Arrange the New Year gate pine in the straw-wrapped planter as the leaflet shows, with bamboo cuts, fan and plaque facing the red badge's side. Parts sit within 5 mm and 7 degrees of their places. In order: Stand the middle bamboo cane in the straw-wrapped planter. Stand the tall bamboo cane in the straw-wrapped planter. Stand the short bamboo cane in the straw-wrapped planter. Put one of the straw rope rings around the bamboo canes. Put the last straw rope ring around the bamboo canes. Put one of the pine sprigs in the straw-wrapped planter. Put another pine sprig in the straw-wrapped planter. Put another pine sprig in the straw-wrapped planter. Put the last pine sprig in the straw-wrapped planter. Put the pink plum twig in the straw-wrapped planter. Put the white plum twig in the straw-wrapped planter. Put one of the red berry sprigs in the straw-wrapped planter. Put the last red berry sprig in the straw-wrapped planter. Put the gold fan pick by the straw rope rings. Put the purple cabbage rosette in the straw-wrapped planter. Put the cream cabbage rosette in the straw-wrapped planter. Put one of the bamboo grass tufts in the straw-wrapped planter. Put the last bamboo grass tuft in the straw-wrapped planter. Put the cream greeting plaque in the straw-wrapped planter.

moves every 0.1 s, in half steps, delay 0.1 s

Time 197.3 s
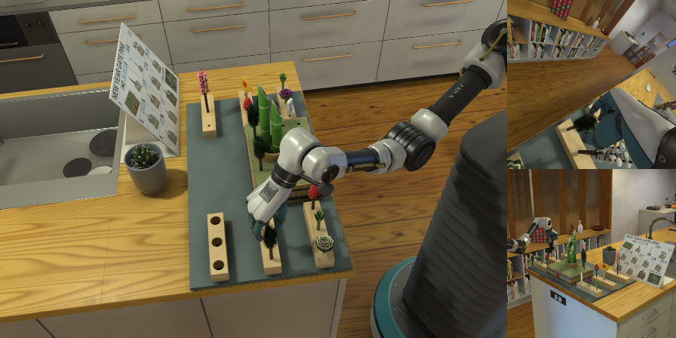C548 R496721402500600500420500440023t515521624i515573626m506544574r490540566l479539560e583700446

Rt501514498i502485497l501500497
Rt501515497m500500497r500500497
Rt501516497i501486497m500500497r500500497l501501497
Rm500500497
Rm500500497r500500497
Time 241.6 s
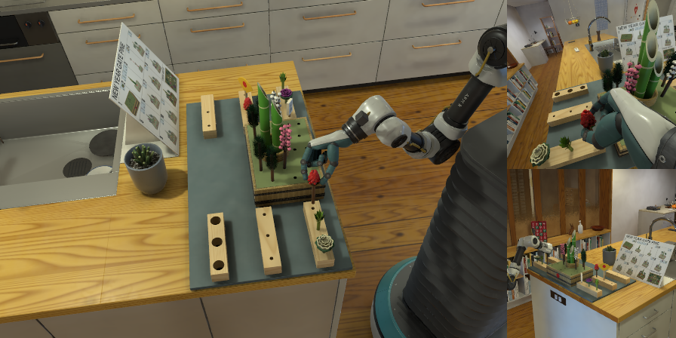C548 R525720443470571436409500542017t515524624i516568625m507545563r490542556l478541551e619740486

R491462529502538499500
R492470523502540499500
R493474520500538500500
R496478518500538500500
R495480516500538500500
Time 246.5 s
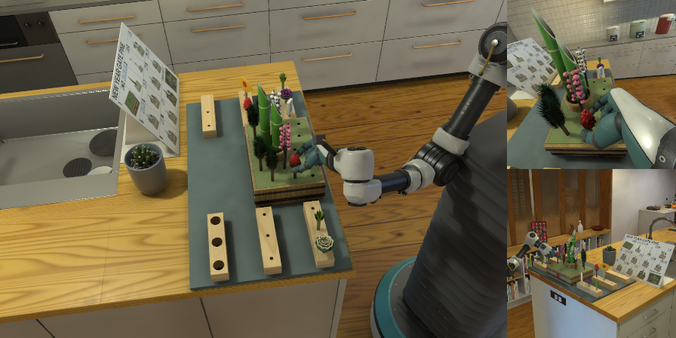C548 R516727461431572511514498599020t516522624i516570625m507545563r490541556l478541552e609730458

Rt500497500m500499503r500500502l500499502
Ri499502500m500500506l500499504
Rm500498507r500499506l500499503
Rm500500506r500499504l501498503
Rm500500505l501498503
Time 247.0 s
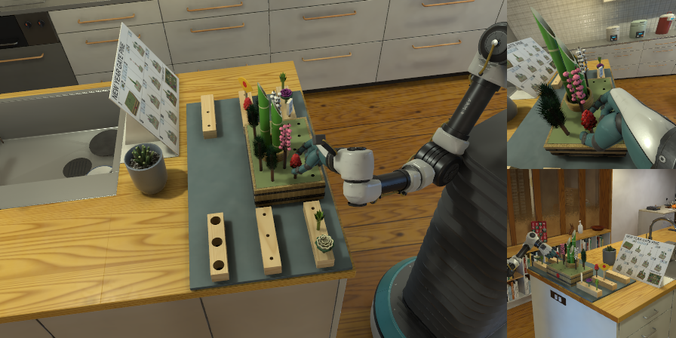C548 R516727461431572511514498599026t516518624i515575625m507544568r490541559l478540555e609730458

Rr500500502l501499503
Rm500500502r500500502
Rm500500501r500500502l500500502
Rr500500502
R509482498t500497500i500503500r500500502
R519458496
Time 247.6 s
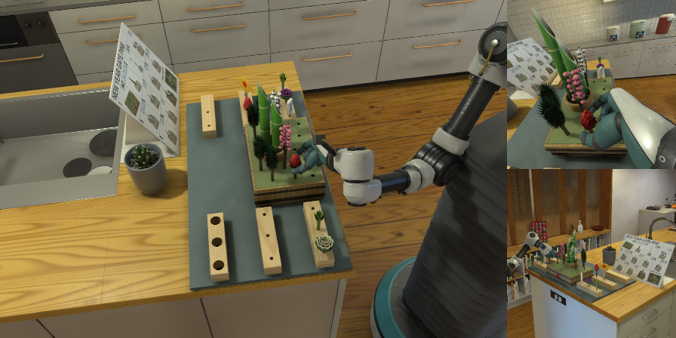C548 R516727461431572511514498599026t516518624i515575625m507544574r490540564l478538559e609730458

R528438497r500500501
R530434503501498502500
R521428519501490504500
R509418543501480504500
R495410564501470504500
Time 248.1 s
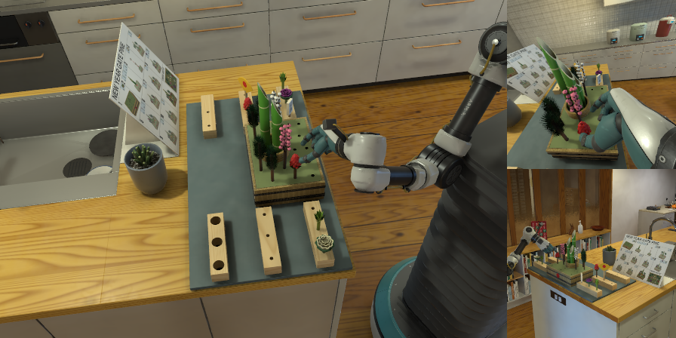C548 R520714461430571509511498599030t515516624i515578625m507544574r490540566l478538559e610729455

R481414571500464503500
R469424570500462500500
R463434564500462497500
R461442558501460494500
R461450551501462492500
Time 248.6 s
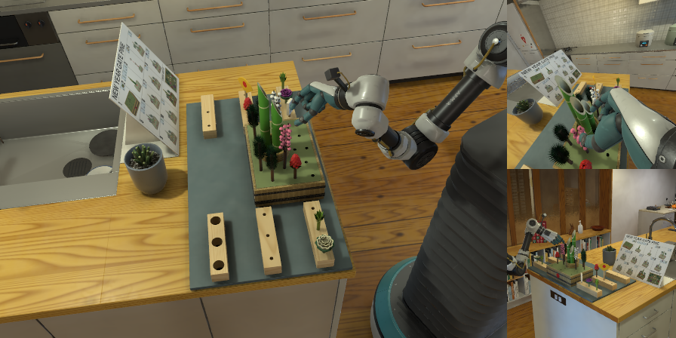C548 R514695477430570488481498598030t515516624i515578625m507544574r490540566l478538559e595727475

R460454550503462490500
R460462547504462489500
R460468544506462488500
R460474540506462488500
R460478537508462487500
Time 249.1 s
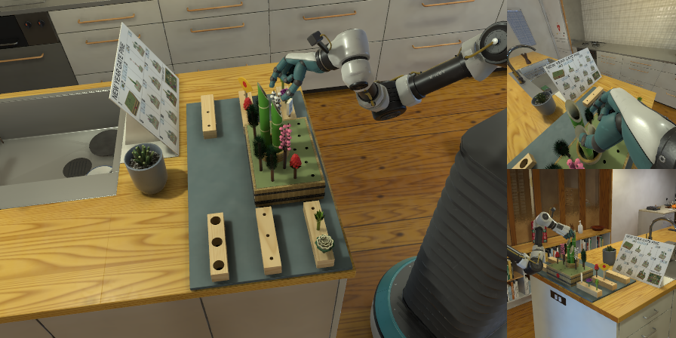C548 R504685490444577469450498587030t515516624i515578625m506544574r490540566l478538559e583713511

R462484536508462487500
R462488533509464488500
R461492531509464488500
R463496530512464489500
R463500530513464491500
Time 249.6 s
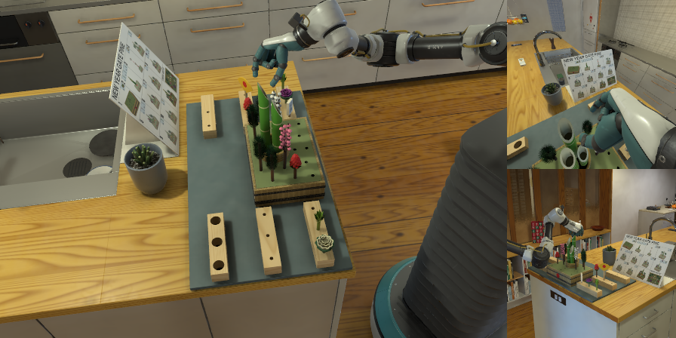C548 R495682499465585461425499566030t515516624i515578625m506544574r490540566l478538559e584691539

R464504529512464493500
R467508529514466492500
R470510530515466494500
R471516529515464494500
R474520529516464495500
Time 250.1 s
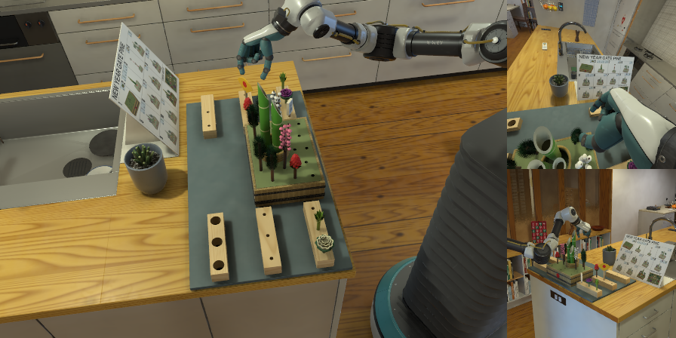C548 R487685507484592463408500540030t515516624i515578625m506544574r490540566l478538559e581687538

R479524528516464495500
R481526529518464497500
R484530529519464499500
R487534529518464501500
R490540530518464501500
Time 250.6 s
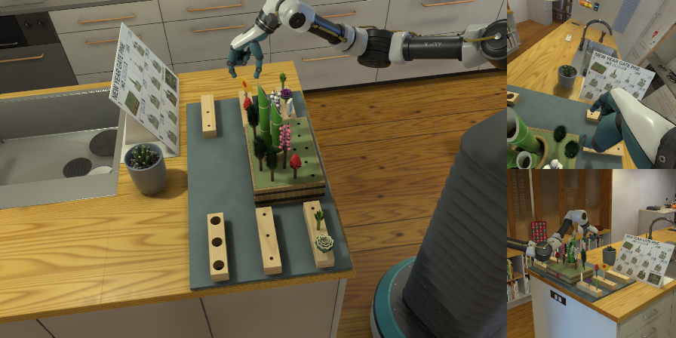C548 R481692515498596474400500509030t515516624i515578625m506544574r490540566l478538559e576687531

R494544532518466501500
R497548532517464503500
R499554536515464504500
R502560536515464504500
R506568535516464505500
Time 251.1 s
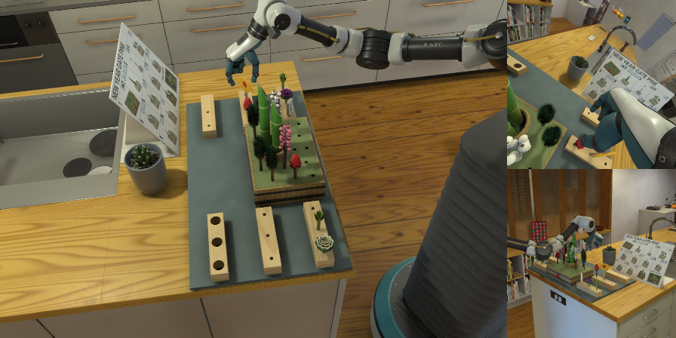C548 R479704524503599488403500478030t515516624i515578625m506544574r490540566l478538559e575686530

R509578536515464507500
R512576533512470506500
R512566523508480504500
R508544511504490502500
R507520502
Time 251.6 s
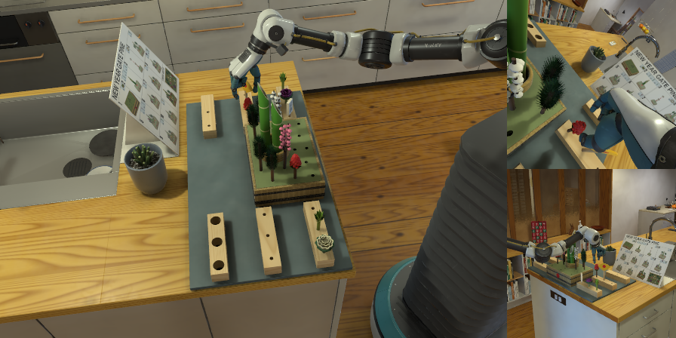C548 R480723533500600500412500453030t515516624i515578625m507544574r490540566l478538559e578688532

hold
hold
hold
hold
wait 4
R505508496
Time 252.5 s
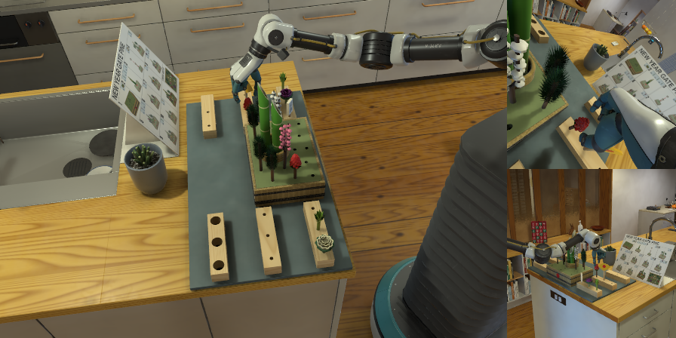C548 R480726534500600500413500451030t515516624i515578625m506544574r490540566l478538559e578689532

R505520496
R506530498
R504528499
R504526499
R504518499
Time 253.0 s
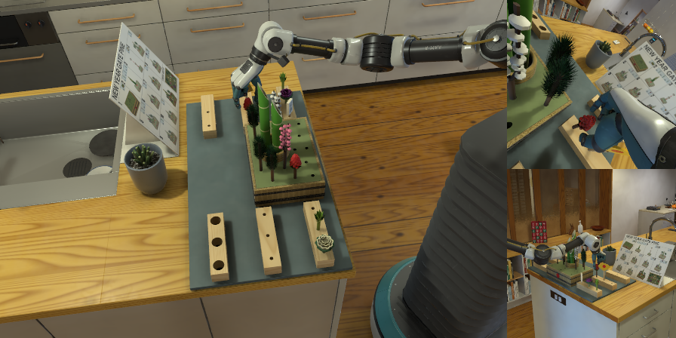C548 R480732533500600500413500451030t515516624i515578625m507544574r490540566l478538559e579691532

R506510498
hold
hold
Rt500507500i500494500m500500501
Rt500513500i500488500
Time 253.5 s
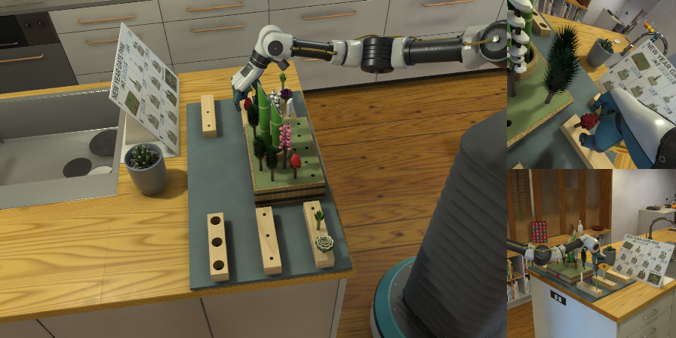C548 R480735533500600500413500451030t515516624i515578625m506544574r490540566l478538559e579692531

Ri500488500
Rt500501500i500498500
Rt500504499i501497499m500500498r500500499l501501499
Rt500506498i501495498m500500497r500500497l501501497
Rt500509498i501492498
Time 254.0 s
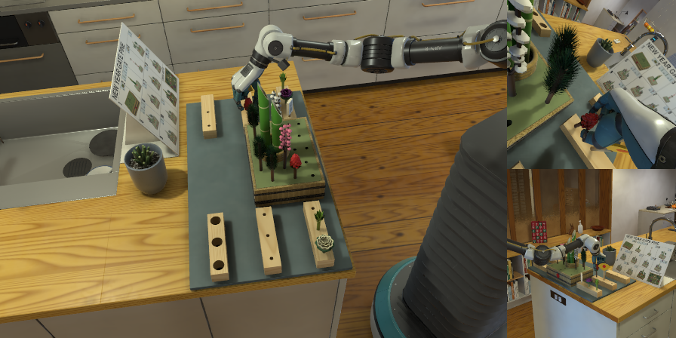C548 R480735533500600500413500451019t515523624i515569625m507544574r490540565l479539559e579692531

Rm500500497r500500497
Rm500500497r500500497l500500498
Rt501508499m500500497l500500498
Rt501506499i500495499m500500497r500500497l500501498
Rt501505499i500496499m500500497r500501498l500501498
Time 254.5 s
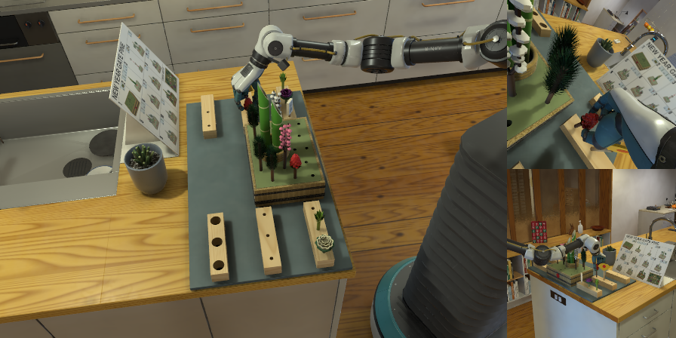C548 R480735533500600500413500451017t515524624i515569625m507544569r490540561l479540555e579692531

R503480498
R503452498r500502499
R503444498
R506462498
hold
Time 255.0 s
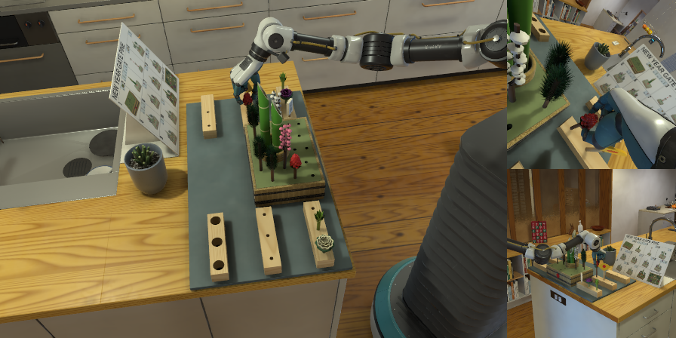C548 R480728533500600500413500451017t515525624i515568625m507544566r490542559l479540553e578690532

hold
hold
R503470498
R504448499500502500500
R507446500500514500500
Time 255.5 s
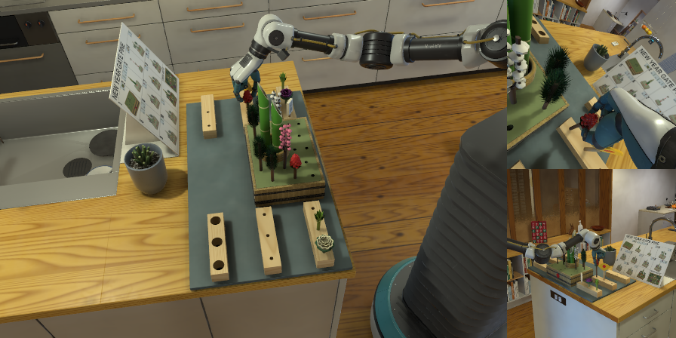C548 R480724533500600500413500451017t515525624i515568625m507544566r490542559l479540553e578689533

R510462497500528500500
R512472496500536500500
R514472495500540500500l500500501
R515470494500540500500t501506499i501494499
R518470491500540500500t501507499i501493499m500500499r499500499l500501499
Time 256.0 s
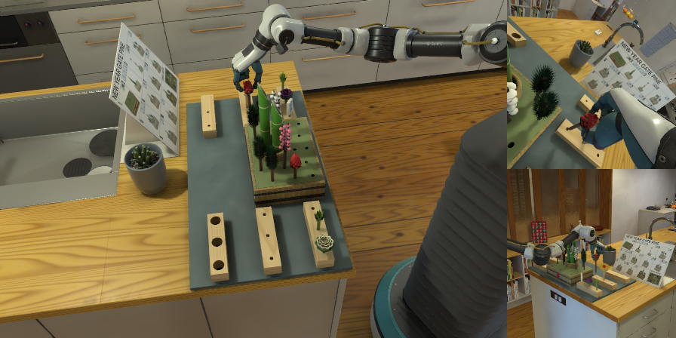C548 R482716533501600500403501476017t515525624i515568625m507544566r490542559l478540553e582688538

R523470491500540500500t501508499i501492499m500501498r499500498
R526470488498540501500t501509498i501491498r500501498l500501498
R529468486500538503500t501510498i501490498m500501498r500501498
R533468483500538500500m500500498
R539470479500540500500t501511498i501489498l500500499
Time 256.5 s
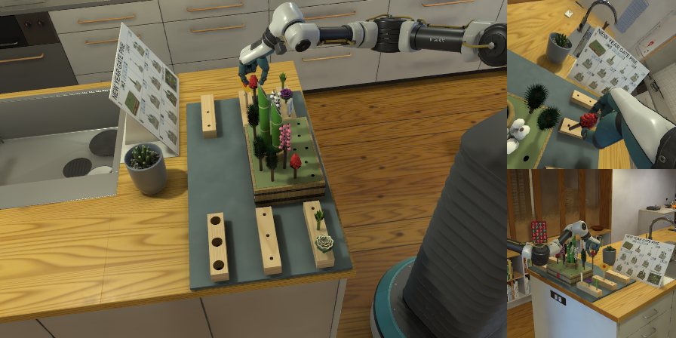C548 R487709530499600500400499510016t516525624i515568625m507545564r490543557l478542552e588685546

R544472475500540500500
R553476471502540499500
R558484465499540498500
R561498458499540498500
R557510456499538498500
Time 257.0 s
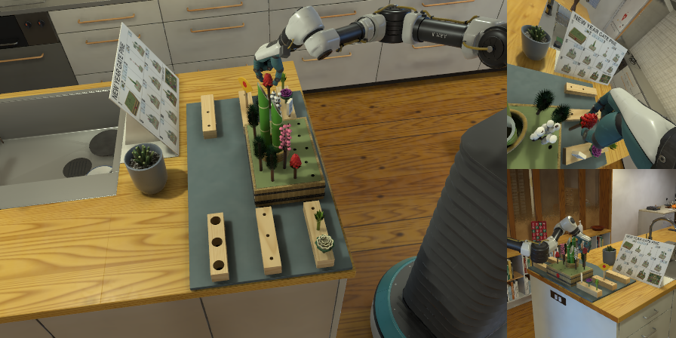C548 R499704523499600500410499544016t516525624i515568626m507545563r490543556l478542551e591679551

R545522457499530498500
R532528466500524497500
R517530480500514497500
R509526488
R505514496t501509498i502491498
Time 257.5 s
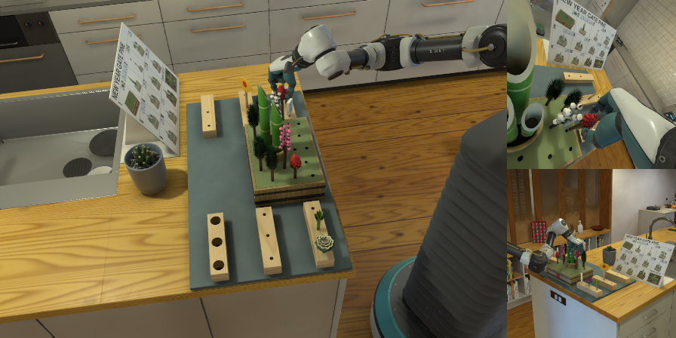C548 R508710516500600500421500562016t516525624i515568626m507545563r490543556l478542551e589697540

Rt500505499i501494499l501500500
Rt500504499i501495499m500500502r500499501l501500501
Rm500500503r500499502l501499502
hold
Rm500499502r500500502
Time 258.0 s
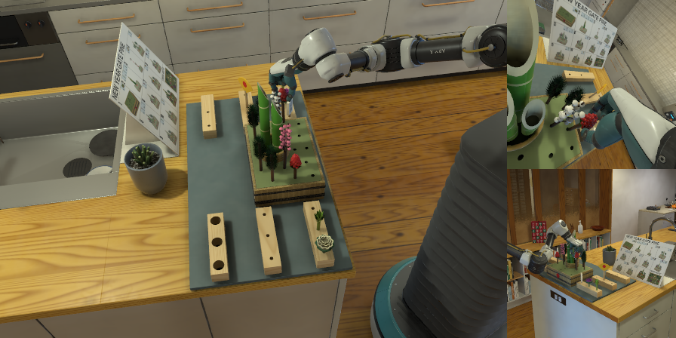C548 R508712516500600500421500561017t516525624i515568626m507545565r490542557l478541552e590698540

R500498497
R498498497
hold
hold
hold
R500504497
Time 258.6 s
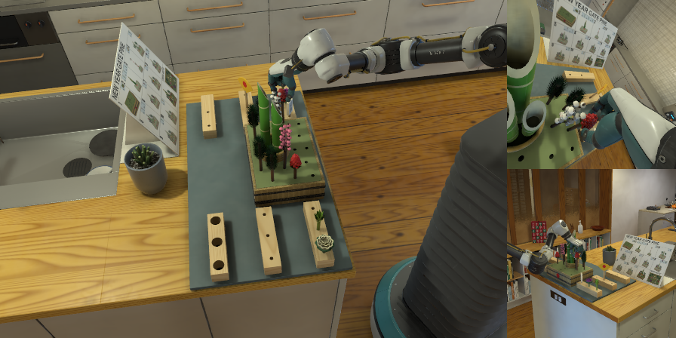C548 R507712516500600500421500561016t516525624i515568626m507544566r490542559l478541553e589699539

R499512498
R499514498
R502510499
R503506498
R503504498
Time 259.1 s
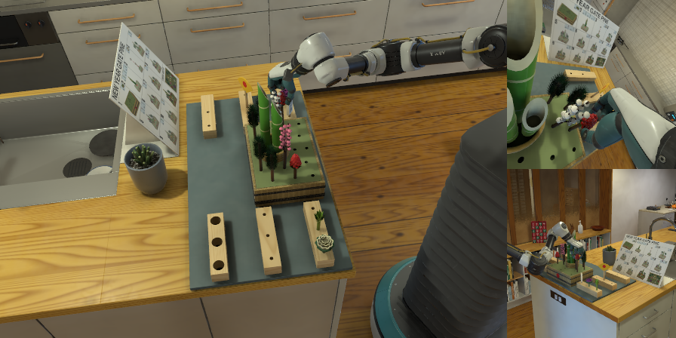C548 R507715516500600500421500561016t516524624i515568626m507544566r490542559l478541553e590700539

R500502497
hold
hold
hold
R506502498501502504500
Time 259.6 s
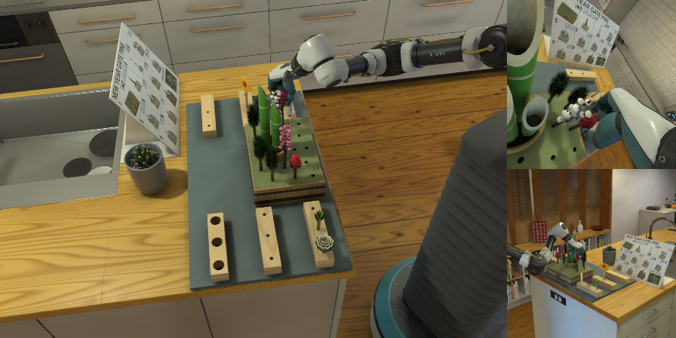C548 R507716516500600500421500561016t516525624i515568626m507544566r490542559l478541553e590701539

R509512498500500507500
R509528498
R506538498500500503500
R502536496
R500524497t500504499i500497499l500500501
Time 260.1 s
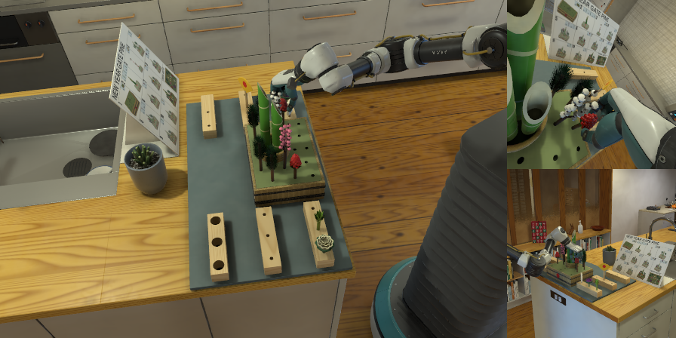C548 R508722516497600500421497562016t516525624i515568626m507544566r490542559l478541553e594700543

R499510496t500501500i500499500
Rt500499500i500501500l500500499
Rt500497500i500503500l500500499
Rt500495500i500505500
Rt500493500i500507500m500500504r500500502l500500502
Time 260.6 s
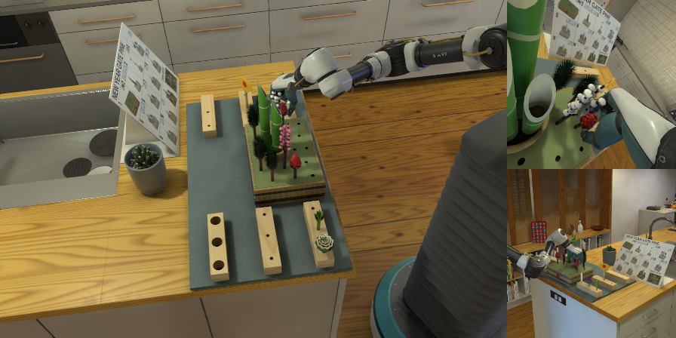C548 R508725515497600500421497562019t515523624i515570626m507544566r490542559l478541553e595703541

Rt500496500i500505500m500500506
Ri500502500m500500506l501499505
Rm499500504r500498504
Rl501499504
Rr500498503
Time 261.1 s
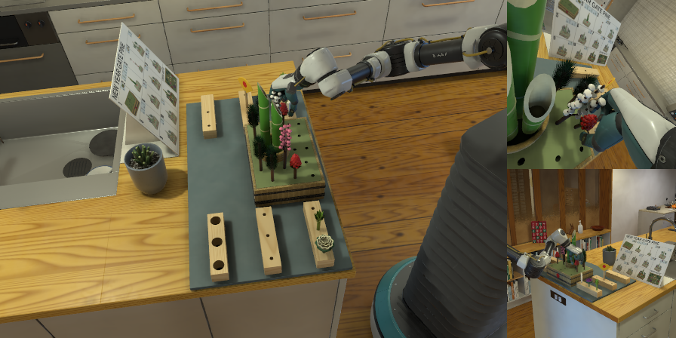C548 R508725515497600500421497562027t515518624i515575626m506543573r490541563l479539557e595703541

Rm500500501r500500502
Rr500500502l500500501
hold
R502482499
R502456499
R499430498502494499500t500512500i500489500
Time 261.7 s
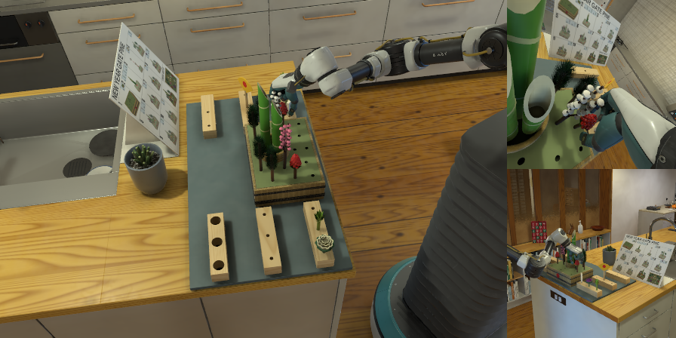C548 R508723516497600500421497562027t515518624i515575626m506543574r490540566l479539560e595702542

R496418495505486496500t500504500i500495499
R490412493506476495500t500503500i500495500
R482406489504468495500t500504500i500495500
R469410481500462497500t500504500i500496500
R459422471496462501500i500495500
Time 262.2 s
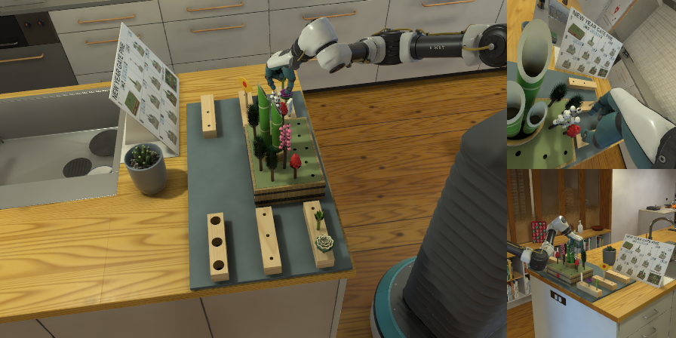C548 R505703515499600503411498547016t515525624i515567626m506543574r490540566l479539560e588693542

R450438460491462502500i500497499
R446454453491464502500t500505499i501493499m500500499r500500499l500500499
R455472456493470500500t500502499i500498499m500500501r500500499l501500500
R478486474t500505499i500495499m500500499l500500499
Rt499499501i499503501m500500501r500500501l500500501
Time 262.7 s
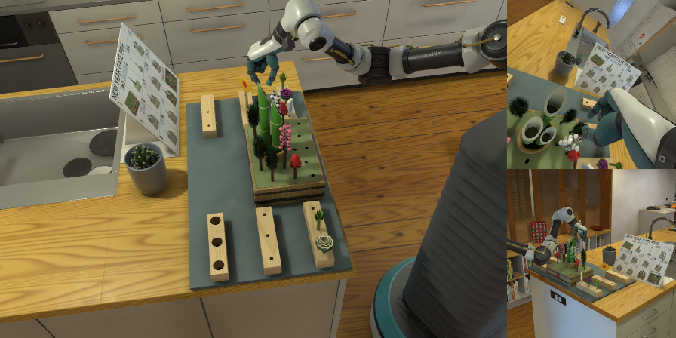C548 R493691505500600496402501519007t515530624i516561625m506543574r490540565l479539559e576696523

hold
Rt500498501
Ri500502500
hold
B499499500
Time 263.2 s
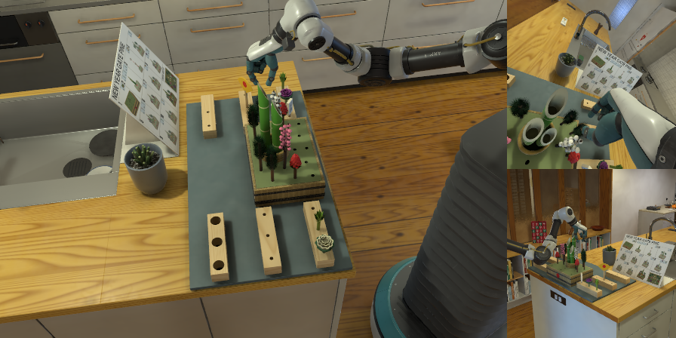C548 R494691505499600496402500519010t515529625i515564626m506543575r490540566l478539560e575696522

B497496500
B493491500
B489486500
B486482500
B483478500
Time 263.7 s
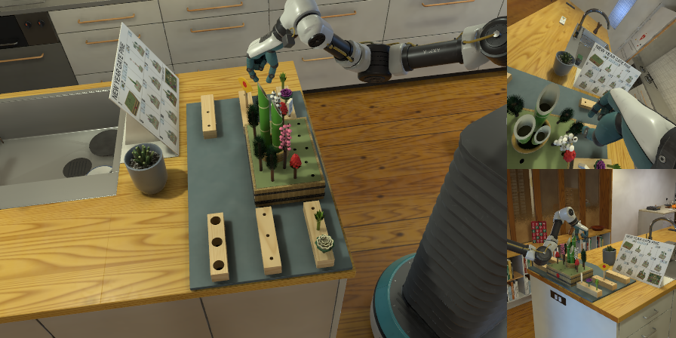C548 R494691510500600496402500519010t515529625i515564625m506543575r490540566l478539560e576695527

B480475500
B478472500
B477470500
B475468500
B475468500
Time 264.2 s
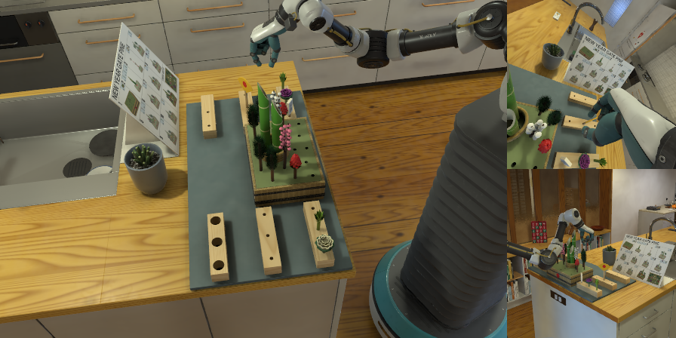C548 R496691529499600496402500519010t515529625i515564625m506543575r490540566l478539560e578696544

B474467500
B474467500
R503496498 B475469500
B477470500
B480473500
